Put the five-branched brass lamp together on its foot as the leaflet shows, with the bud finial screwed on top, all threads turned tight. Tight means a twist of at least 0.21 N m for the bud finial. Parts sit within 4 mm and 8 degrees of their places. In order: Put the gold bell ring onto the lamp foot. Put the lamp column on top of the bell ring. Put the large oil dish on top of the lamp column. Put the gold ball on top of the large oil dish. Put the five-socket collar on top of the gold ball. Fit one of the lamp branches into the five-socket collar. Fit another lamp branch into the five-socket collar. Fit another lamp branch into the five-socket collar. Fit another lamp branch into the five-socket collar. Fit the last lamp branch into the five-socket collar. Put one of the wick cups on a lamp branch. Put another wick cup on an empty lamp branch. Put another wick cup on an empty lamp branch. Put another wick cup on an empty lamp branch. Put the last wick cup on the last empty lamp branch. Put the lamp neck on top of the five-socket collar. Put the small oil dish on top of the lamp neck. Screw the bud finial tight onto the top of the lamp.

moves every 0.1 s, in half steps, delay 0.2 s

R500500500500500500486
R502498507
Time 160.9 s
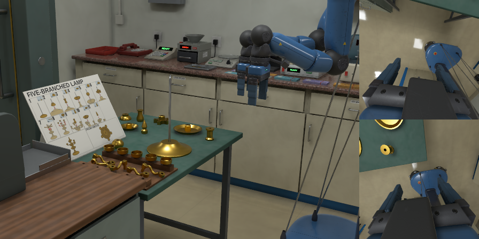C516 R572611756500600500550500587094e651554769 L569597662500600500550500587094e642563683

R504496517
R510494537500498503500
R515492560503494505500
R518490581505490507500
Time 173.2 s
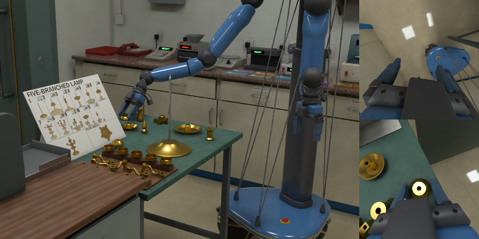C516 R433658815455577454429500570059e535587845 L623637685500600500451500587094e642603758

R502474501
R502454501
R505432494
R509412484499498502500
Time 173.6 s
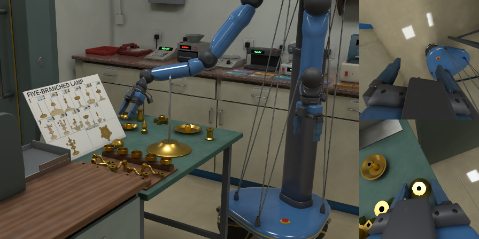C516 R434653815455577455429500570059e538588845 L622637685500600500451500587094e642603758

R513404472
R518402460500496500500
R524406450500494500500
R526410441
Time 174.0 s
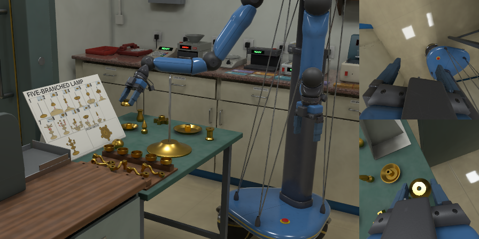C516 R437634809456577454428500569059e543591843 L623637685500600500451500587094e642603758

R532416435500496500500
R535420430500494500500
R535424428499494502500
R535428425497494500500
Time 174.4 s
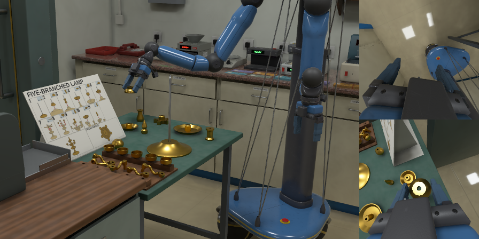C516 R443616796457577453426500567059e544592839 L623637685500600500451500587094e642603758

R538432422498494499500
R540436419500494500500
R541438417
R541442417499496502500
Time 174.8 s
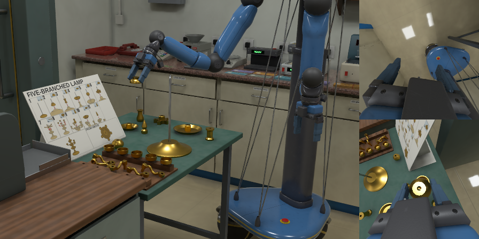C516 R452601779459577451423500564059e544591832 L623637685500600500451500587094e642603758

R543446416500494500500
R543448416500494500500
R544452414497494500500
R544454411497494500500
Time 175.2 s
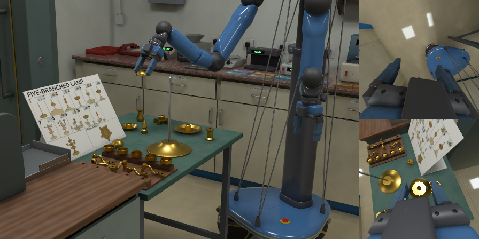C516 R461590760461577450421500561059e543588822 L623637685500600500451500587094e642603758

R545458410500494500500
R548462410500494500500
R547466411500494500500
R548468410500492500500
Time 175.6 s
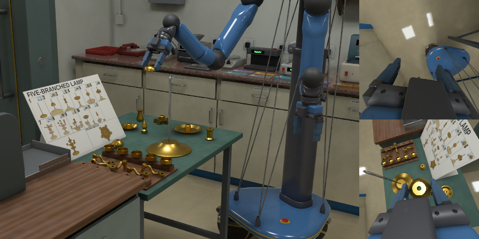C516 R471581740463577448418500558059e543583812 L623637685500600500451500587094e642603758

R548472407499492502500
R548478407497494500500
R545484413498494499500
R541492424500494500500
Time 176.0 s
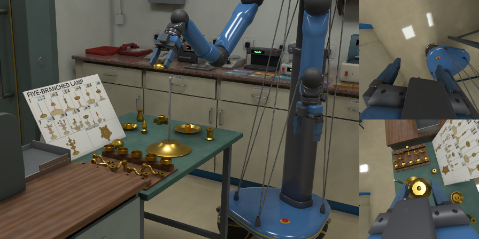C516 R481576720466577446416500554059e545577800 L623637685500600500451500587094e642603758

R532498441
R522502461499496502500
R511504481
R505504494
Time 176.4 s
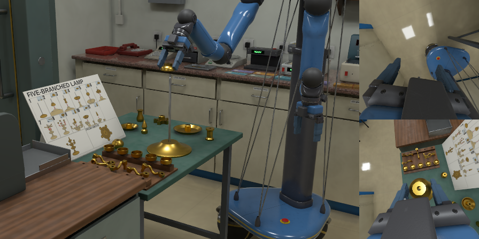C516 R488576706467577445414500551059e548574793 L623637685500600500451500587094e642603758

R501502498
hold
hold
hold
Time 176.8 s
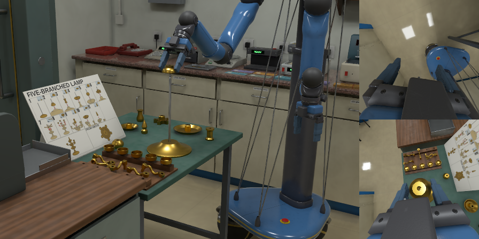C516 R489577705468576444414500550059e548574793 L623637685500600500451500587094e642603758

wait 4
R503494503
hold
R502496501
hold
hold
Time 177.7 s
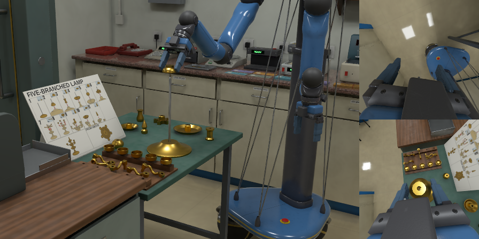C516 R489577705468576444414500550059e548574793 L623637685500600500451500587094e642603758

hold
R503498503
R505500504
R505502504500500497500
R502504504
R500506503
R502508501
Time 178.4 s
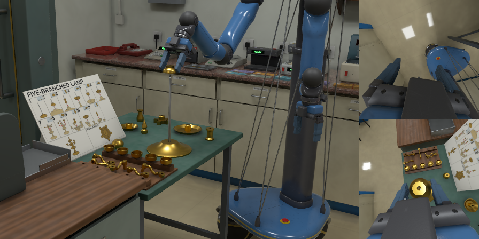C516 R489578706469577444414501550059e548574793 L623637685500600500451500587094e642603758

R502506501
R502506501
R502508501
R502508501
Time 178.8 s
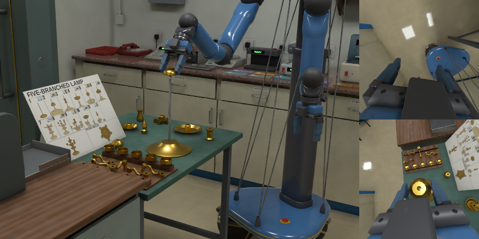C516 R489580706469577444414501550059e549575794 L623637685500600500451500587094e642603758

R500508503
R500506503
R502504501
R502502501
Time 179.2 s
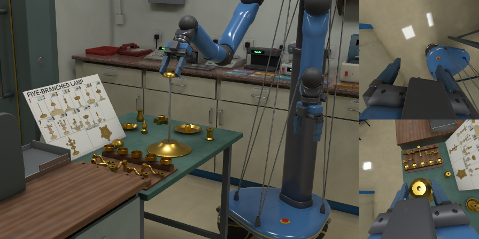C516 R489582706469577444414501550059e549576795 L623637685500600500451500587094e642603758

hold
hold
R502498501
hold
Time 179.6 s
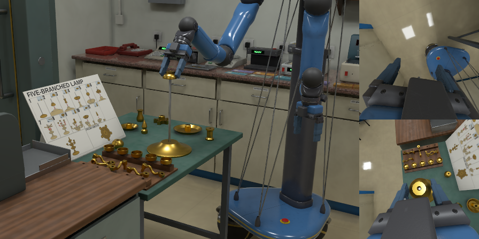C516 R489583706469577444414501550059e549576795 L623637685500600500451500587094e642603758

hold
R502506501
R502518501
R500538500
R500556500
R502572501
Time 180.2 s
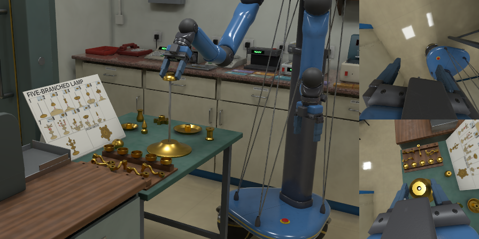C516 R489587706469577444414501550059e550578796 L623637685500600500451500587094e642603758

R502580501
R502584501
R502584501
R502584501
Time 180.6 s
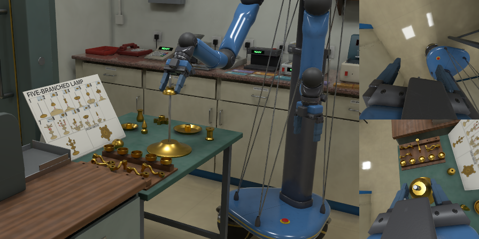C516 R489604706469577444414501550059e553582800 L623637685500600500451500587094e642603758

R502582501
R502584501
R502584501
R502582501
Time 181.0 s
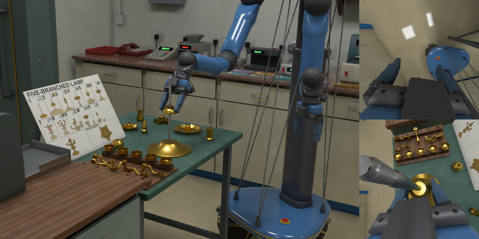C516 R489623706469577444414501550059e555585803 L623637685500600500451500587094e642603758

R502578501
R500564500
R500548500
R502532501
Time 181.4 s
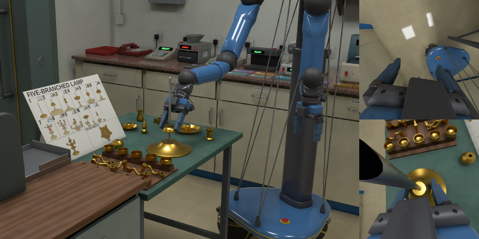C516 R489642706469577444414501550059e555584802 L623637685500600500451500587094e642603758

R502520501
R500510500
R500504500500500500521
hold
